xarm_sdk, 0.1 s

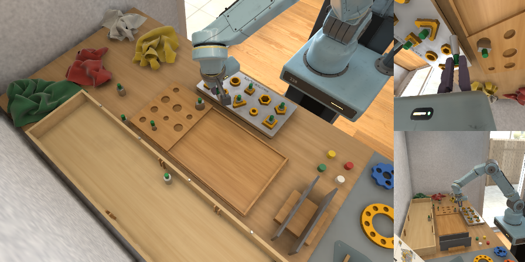R 517 -163 94, -16 -1 -99, 95 -27 -15, 10. Base. Camera 918 157 737, -35 -36 -87, -68 73 -3
arm.set_servo_cartesian([516.9, -163.3, 94.1, -171.5, 2.7, 74.6])
arm.set_gripper_position(122)
base.move(0.0, 0.0, 0.0)

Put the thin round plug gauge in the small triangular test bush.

arm.set_servo_cartesian([486.2, -183.0, 96.3, -172.1, 17.3, 69.4])
arm.set_gripper_position(0)
base.move(0.0, 0.2, 0.0)
